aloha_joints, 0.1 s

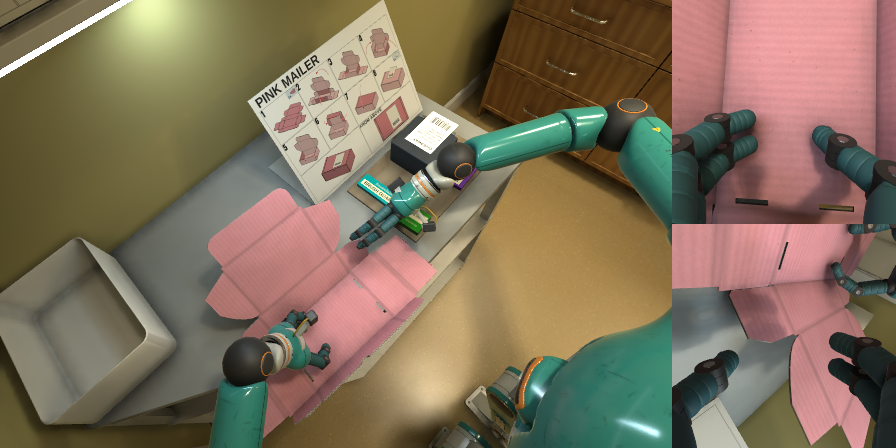R joints 82 63 -61 106 97 -30 -55, 555 -19 84, 27 80 -53, -35 60 72, 72, tips 0 -46 146, 12 44 147, -12 44 147. L joints 61 70 -34 110 91 -76 44, 483 201 22, 5 -42 -91, -100 3 -7, 44, tips 0 32 146, 12 -30 147, -12 -29 146. Torso joints 388. Base. Camera 291 210 792, 40 -25 -88, -68 -73 -10
[1.071, 1.228, -0.588, 1.921, 1.581, -1.318, 0.767, 0.35, 0.000, 0.032, 0.146, 0.012, -0.030, 0.147, -0.012, -0.029, 0.146, 1.428, 1.105, -1.062, 1.845, 1.690, -0.523, -0.958, 0.57, 0.000, -0.046, 0.146, 0.012, 0.044, 0.147, -0.012, 0.044, 0.147, 0.388, 0.000, 0.000, 0.000]

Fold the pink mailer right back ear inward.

[1.064, 1.216, -0.600, 1.907, 1.574, -1.314, 0.753, 0.37, 0.000, 0.031, 0.146, 0.012, -0.030, 0.147, -0.012, -0.036, 0.148, 1.380, 1.079, -1.060, 1.794, 1.753, -0.473, -1.089, 0.57, 0.000, -0.046, 0.146, 0.012, 0.044, 0.147, -0.012, 0.044, 0.147, 0.386, 0.000, 0.000, 0.000]
